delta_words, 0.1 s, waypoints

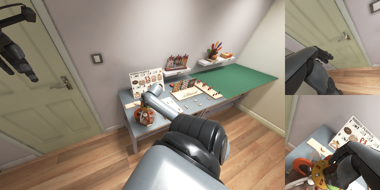R 22 535 526, 2 100 0, -37 0 93, 28, tips 17 25 123, 26 69 125, 6 70 124, -13 41 62. L -390 154 294, 0 100 0, 81 0 -59, 96, tips 17 13 122, 29 -106 123, 6 -107 125, -18 -107 121. Camera 726, 0 65 76, 100 0 0

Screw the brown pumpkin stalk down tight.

R right 1 up 2 ccw 27 tipleft 1 open 1t500499500i500500500m500500499r500499504 L down 1 tipaway 0
